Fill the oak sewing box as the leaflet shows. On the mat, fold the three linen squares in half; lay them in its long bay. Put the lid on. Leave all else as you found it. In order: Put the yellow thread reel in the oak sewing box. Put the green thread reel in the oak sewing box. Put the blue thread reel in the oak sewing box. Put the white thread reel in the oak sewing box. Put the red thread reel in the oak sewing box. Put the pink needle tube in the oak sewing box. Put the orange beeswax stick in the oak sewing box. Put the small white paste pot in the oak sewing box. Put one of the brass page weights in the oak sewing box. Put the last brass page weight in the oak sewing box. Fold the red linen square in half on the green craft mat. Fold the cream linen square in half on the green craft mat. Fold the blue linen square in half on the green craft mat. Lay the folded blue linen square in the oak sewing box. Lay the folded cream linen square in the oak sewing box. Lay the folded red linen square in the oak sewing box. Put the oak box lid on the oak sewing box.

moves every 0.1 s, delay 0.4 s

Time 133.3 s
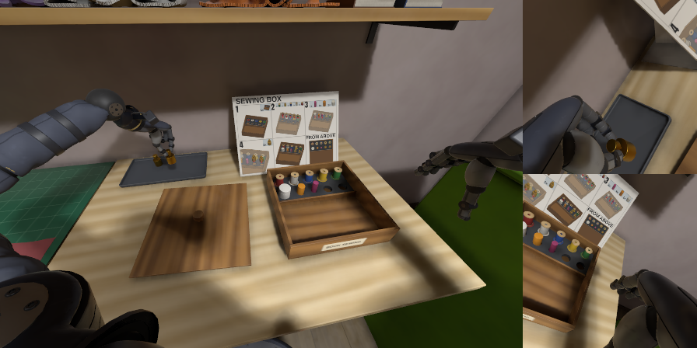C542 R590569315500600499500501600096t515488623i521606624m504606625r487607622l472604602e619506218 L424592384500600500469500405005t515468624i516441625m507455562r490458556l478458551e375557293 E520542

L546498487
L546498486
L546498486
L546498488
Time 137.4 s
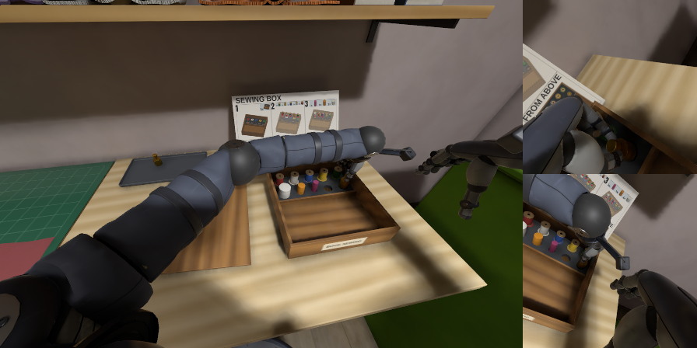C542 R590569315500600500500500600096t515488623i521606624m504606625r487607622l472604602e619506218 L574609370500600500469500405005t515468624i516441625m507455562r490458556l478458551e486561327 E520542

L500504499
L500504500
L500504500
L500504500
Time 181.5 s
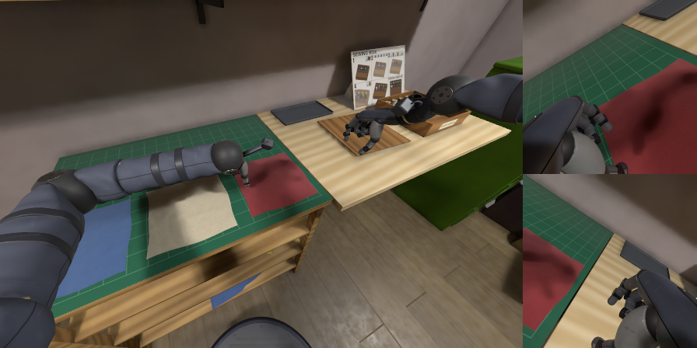C545 R571583364484599504458490590031t515515624i515578625m506544574r490540566l479539560e620517270 L485613361521597508533500406030t515484624i515422625m507456575r490460566l479461559e406571309 E500545

R504509477506497508500e517540470
R496508481506497510500e514546475
R492505486505498512500
R496505494503501513500
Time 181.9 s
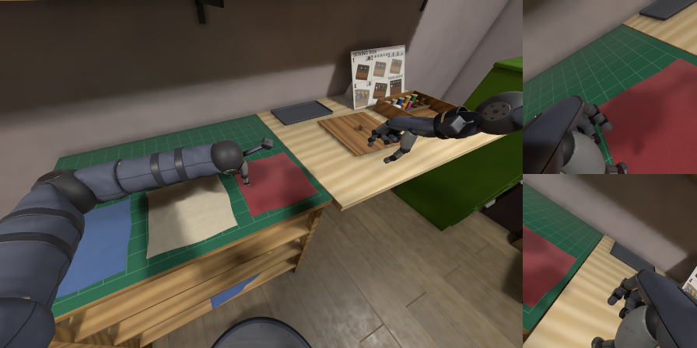C545 R584583354480597513459480589031t515515624i515578625m506544574r490540566l479539560e630526253 L485613361521597508533500406030t515484624i515422625m507456575r490460566l479461559e405571309 E500545

R503508502499503512500e502552496 Le500500500
R507513509496504510500e498542505
R506517513495504508500e495540511
R501520516494503507500e493538516
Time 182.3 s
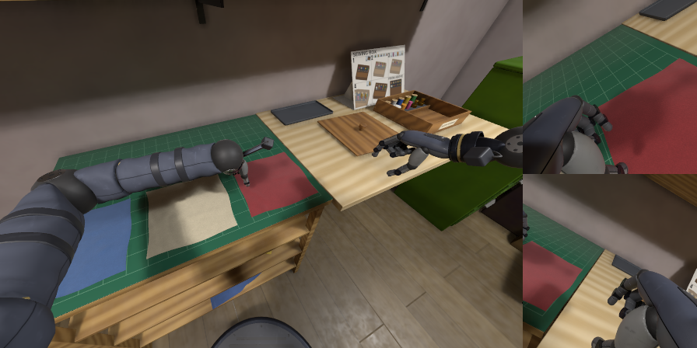C545 R583586346465591521460465585031t515515624i515578625m506544574r490540566l479539560e637546242 L485613361521597508533500406030t515484624i515422625m507456575r490460566l479461559e405571309 E500545

R493520518493502506500e491533522
R485518520493500505500e489529527
R478516521494498503500e486525532
R472513522494497502500e484521535
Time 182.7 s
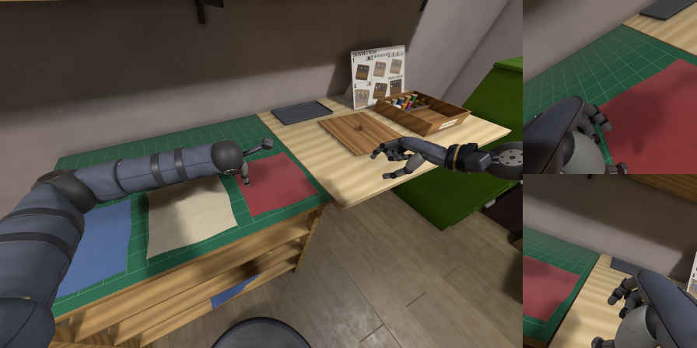C545 R584591349453586520470463588031t515515624i515578625m506544574r490540566l479539560e636566243 L485613361521597508533500406030t515484624i515422625m507456575r490460566l479461559e405571309 E500545

R468509522494496500500e483515538
R465506521494495498500e482509539
R463502521494495497500e480504540
R462499520495495495500e480498539
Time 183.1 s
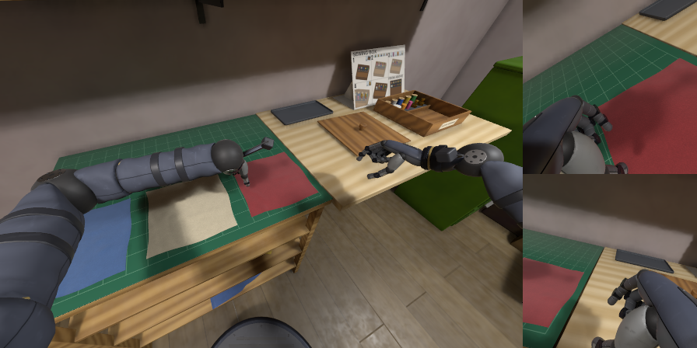C545 R578599357446583511473470591031t515515624i515578625m506544574r490540566l479539560e631579254 L485613361521597508533500406030t515484624i515422625m507456575r490460566l479461559e405571309 E500545

R463497518496495494500e480494537
R465495516497495493500e480490535
R467493515498495492500e480486533
R470491514499496491500e480485530
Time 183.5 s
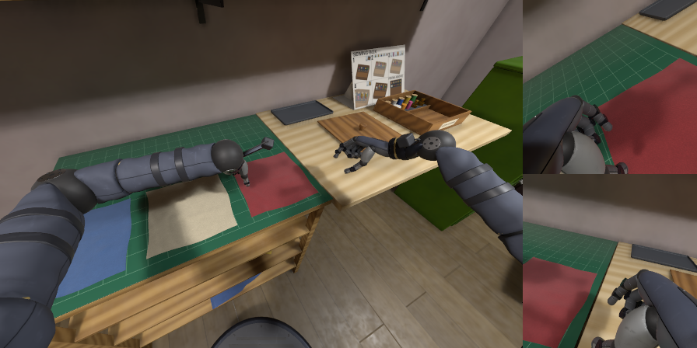C545 R563602366447585499466479592031t515515624i515578625m506544574r490540566l479539560e623584271 L485613361521597508533500406030t515484624i515422625m507456575r490460566l479461559e406571309 E500545

R473489512499497491500e481485526
R476489510499498491500e482484523
R480489509500498491500e484483520
R483490508501499492500e486483517
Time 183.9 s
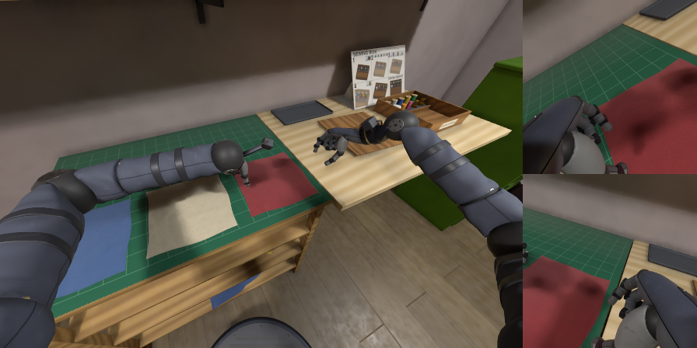C545 R547600374458590490456489589031t515515624i515578625m506544574r490540566l479539560e612578290 L485613361521597508533500406030t515484624i515422625m507456575r490460566l479461559e406571309 E500545

R486491507501499493500e488486513
R489491505501499494500e489488511
R491493504501500495500e492489508
R494495503501500496500
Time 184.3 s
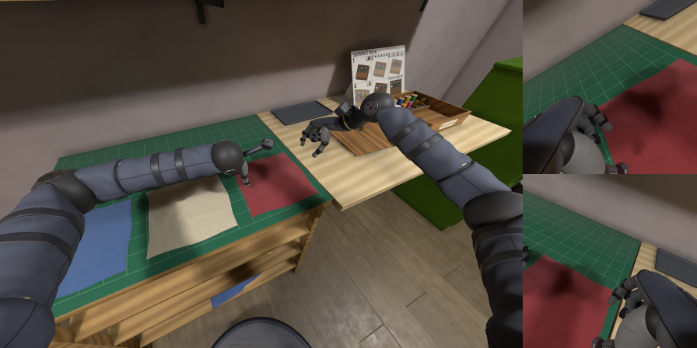C545 R538596378469594488452496588031t515515624i515578625m506544574r490540566l479539560e607573298 L485613361521597508533500406030t515484624i515422625m507456575r490460566l479461559e406571309 E500545

R496496502500500497500
hold
hold
hold
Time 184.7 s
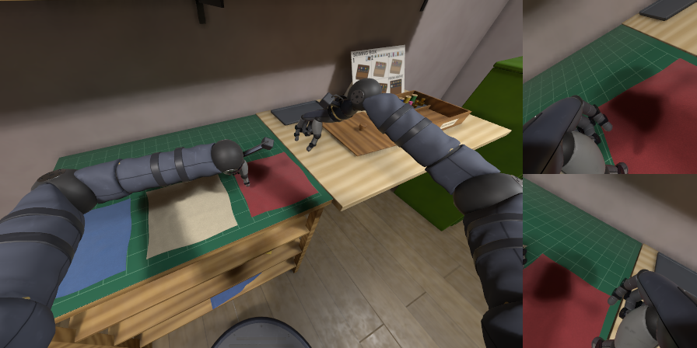C545 R534592380478597489451499587031t515515624i515578625m506544574r490540566l479539560e602567303 L485613361521597508533500406030t515484624i515422625m507456575r490460566l479461559e406571309 E500545

R500506499 L501503500
R500513500 L502506501
R500521500 L503508501499500500500
R500527500 L503508501
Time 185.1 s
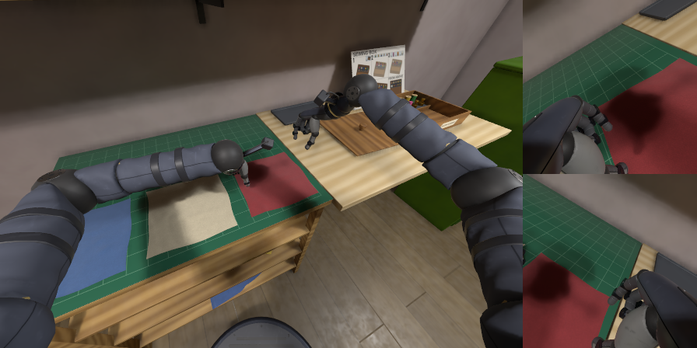C545 R533591381481597488451501587031t515515624i515578625m506544574r490540566l479539560e601566304 L485613361521597508533500406030t515484624i515422625m507456575r490460566l479461559e406571309 E500545

R500532500501500500500 L502509500
R500534500 L502509500
R500533500 L501509501
R500530500 L501508501e501501500
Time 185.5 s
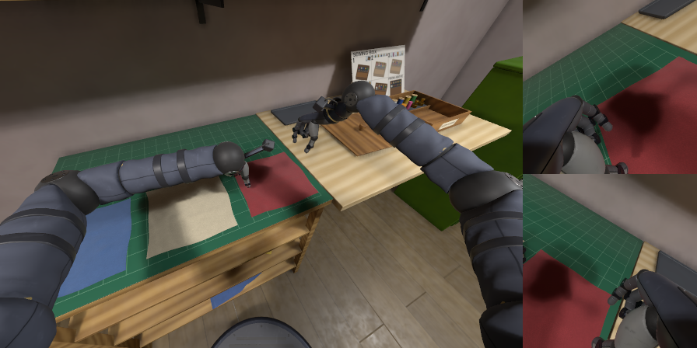C545 R533596381481597489451500587031t515515624i515578625m506544574r490540566l479539560e601568303 L486615361521597507533500406030t515484624i515422625m507456575r490460566l479461559e406572309 E500545

R500526500 L501506500
R500521499 L500505500
R500516499 L500505499
R499511500 L500504500
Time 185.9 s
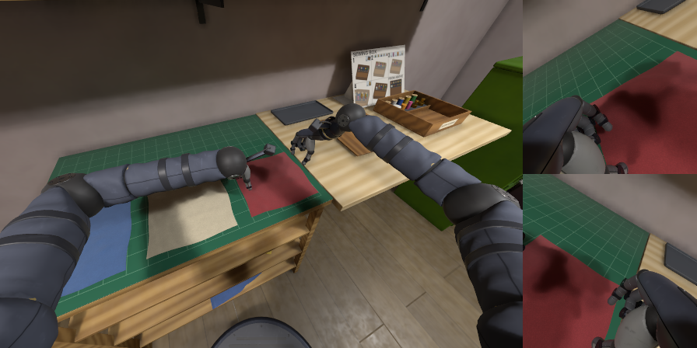C545 R533610381480597489451500587031t515515624i515578625m506544574r490540566l479539560e601575301 L486619361521598507533500406030t515484624i515422625m507456575r490460566l479461559e407574309 E500545

R499508500 L500503500
R500506500 L500503500
R500503500
R500501500
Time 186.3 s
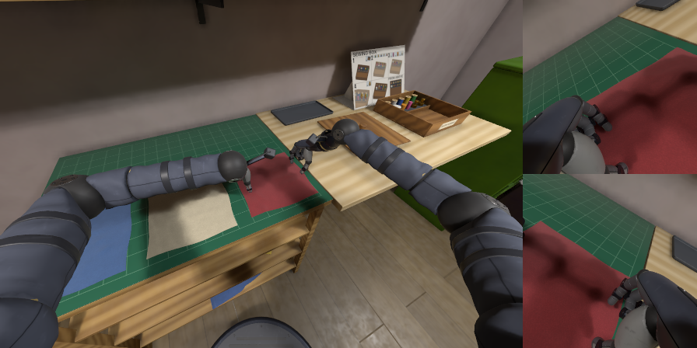C545 R533621381480597489451500587031t515515624i515578625m506544574r490540566l479539560e600580300 L487622361521597507533499406030t515484624i515422625m507456575r490460566l479461559e408575309 E500545

hold
hold
R500500500 L500501500
R500502500 L500502500
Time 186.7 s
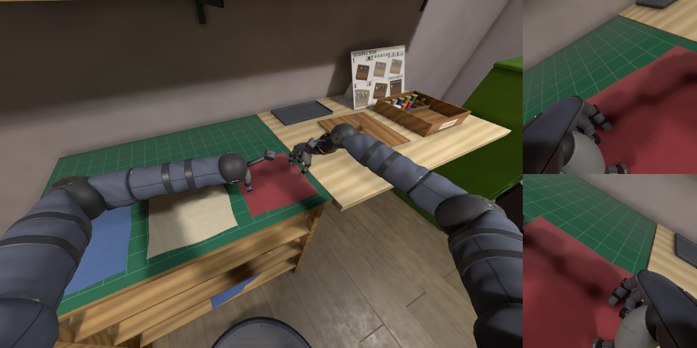C545 R533623381481597489451500587031t515515624i515578625m506544574r490540566l479539560e600581300 L487623361521598507533500406030t515484624i515422625m507456575r490460566l479461559e408576308 E500545

R500503500 L500503499
L500503499
R500501500
Lt500501500
hold
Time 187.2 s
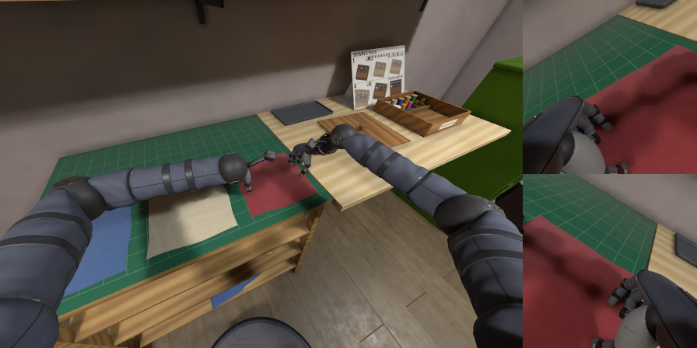C545 R533624381481598489451500587031t515515624i515578625m506544574r490540566l479539560e600581300 L487623361521597507533500406030t515484624i515422625m507456575r490460566l479461559e408576308 E500545

hold
R500502500 Lt500502500i499500500
Rt500501500 Lt500501500
Rt500505500i500496500m500500499l500500499 Lt500495500i500505500m500500499
Rt501511499i501490499m500500497r500500497l500500497 Lt501489499i501511499m500500497r500500497l500500498
Rt501516498i501486498 Lt501486498i501514498
Rt501513498i501490499m500500497r500500497l501500497 Lt501484497i501514497m500500497r500500497l501500497
Rt500510498i500493499m500500497r500500497l501501498 L499502501t500489498m500500497r500500497l501499497
Rt499494502i499506502m500500503r500500503l500500503 Lt499505502i499495502m499500503r500500503l500500503
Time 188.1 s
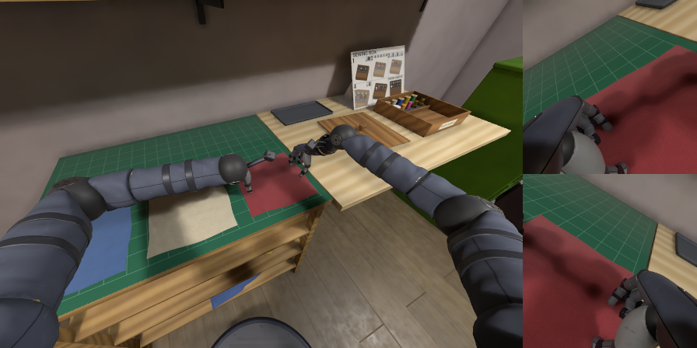C545 R533624381481598489451500587029t515516624i515576625m506544574r490540566l479539559e600581300 L487624362521597507533500406029t515483624i515423626m507456574r490460566l479461559e408576309 E500545

Rm500500502r500501503l500500503 Lt499510503i499491503m499501503r500499503l500500503
R500501500t499493502i499505501m500500504r500500504l500499503 Lt499507502i499495502m500500504r500500504
Rt500501500i500496500m500500501r500500501 Lt499505501i499497501l500500501
Rt500507498i501490498m500500498r500500497l500500498 Lt499501500i499500500
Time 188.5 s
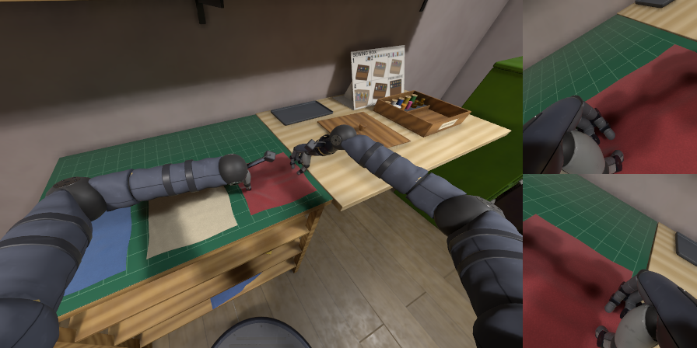C545 R533624381481598489451500587009t516529622i516564623m506544570r490540562l479540556e600581300 L487624361521597507533499406007t516469622i516438623m507456570r490460562l479460556e408576308 E500545

Rt501513497i502486497m500500497r500500497l501500497 Lt499495499i500504499m500500499r500500499
Rt501517496i502485496m500500497r500500497 Lt500490498i501508498m500500497r500500497l500500497
Rt501515496i502488496m500500497r500500497l501501498 Lt501485496i502514496
Rt500507499i500495499m500500497l501500498 Lt501481495i502515495m500500497r500500497l501500497
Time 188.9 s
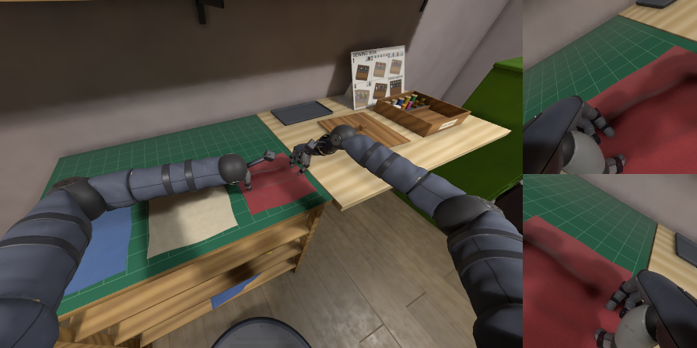C545 R533624381481598490451500587014t516526624i515568625m506543573r490540566l479539559e600581300 L487624362521597507533500406015t516474624i515432625m507457574r491460566l479461559e408576308 E500545

Rt500502500m500500497r500500497l500500498 Lt501485496i502512496m500500497r499500497l501499498
Rt500503500i500497500m500500497r500500497l500500498 Lm500500497l501499498
Rt498490503i498509503m500500507r499501504l499501504 Lt500499500i500500501m500500497r500500497l500500498
Rt499490503 Lt499505502i498495503m500500497l500500498
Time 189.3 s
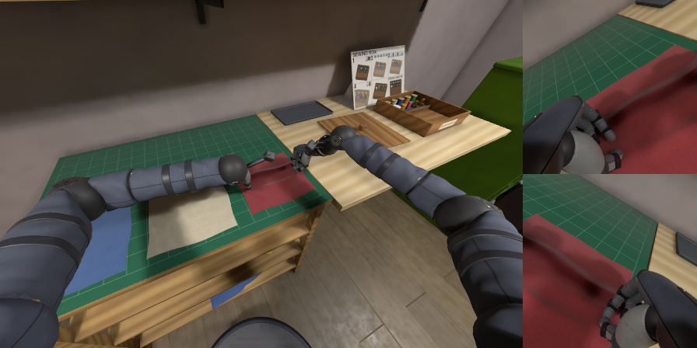C545 R533625381481598489451500587000t517541620i518553621m507543569r490540562l479540556e600581300 L486624361521598507533499406000t516464622i517443622m507457571r491460563l479461557e407576308 E500545

Rt499498503i499503503r500500506l500499505 Lt500502501i499498501m500500497r500499497l500500498
Rt500500502i500500502 Lt500500501i500501500m500500497l500499498
Rt499502501i500497501 Lt500498500m500500497r500499498l500499498
Rt500505500i501494500 Lm500499498r500499498
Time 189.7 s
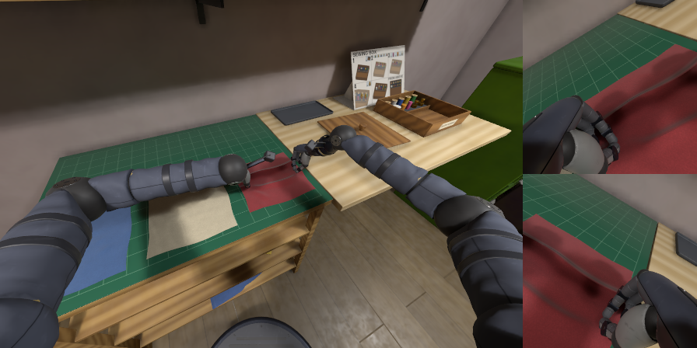C545 R533624381480598490451500587000t516539622i516556624m507543571r490540562l478540556e600581300 L486624361521597507533500406000t516458621i517446622m507456568r490460560l479460554e407576308 E500545

Ri501493499 Li500502500l500499499
Rt500505500i501492499 Lm500499499r499499499
Rt500505500i501492498 Lr499499499
Rt500505500 Lt500498500
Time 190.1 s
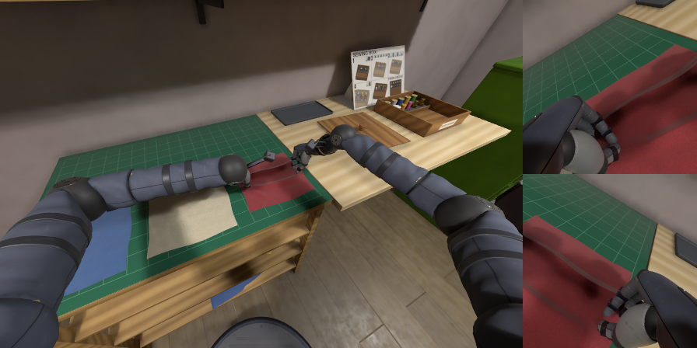C545 R533624381480598490451499587000t515538624i516558626m507543575r490540566l479539560e600581300 L487624361521597507533500406000t516459622i517446623m507456564r490459557l478459552e408576308 E500545

Ri501494498 Li500502500r500499499
Rt500505498i501493498m500500499
Rt501512495i503485495m500500497r500500498l500501498 Lt501495499i501505499
Rt502519491i504478491r500500497l501500497 Lt500497499i500503499
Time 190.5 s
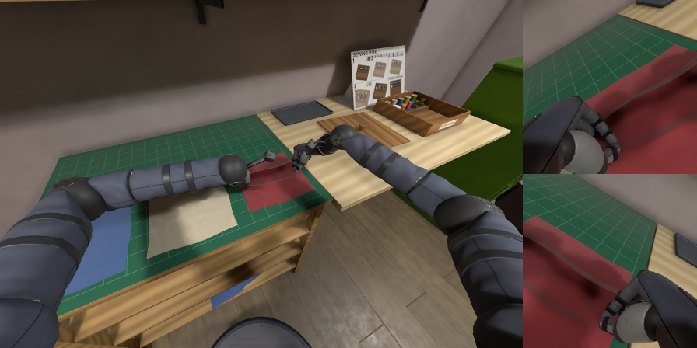C545 R533624381480598490451499587000t515543625i516554626m507543575r490540566l479539560e600581300 L487624361521597507533500406000t516459622i517446623m507455563r490458556l478458551e408576308 E500545

Rt502521491i504477490m500500497l501501497 Lt500497499i500503499
Rm500500497r500500497l501501497 Lt501494498i501505498
Rm500500497r500500497 Lt500496499i500503499
Rm500500497r500500497l500500498
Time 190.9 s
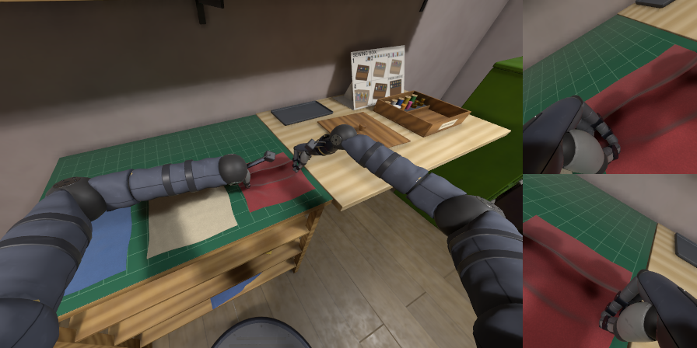C545 R533624381480598490451499587000t515543625i518552626m507544572r490540564l479539558e600581300 L487624361521597507533500406000t516458623i517448624m507455563r490457556l478458551e408576308 E500545

Rm500500497r500500497l500500498 Lt500495499i500504499
Rm500500497l500500498 Lt500493498i501507498
Rm500500497r500501497l500501498 Lt501491496i502510496
Rm500500497l500501498 Lt501488495i502512495
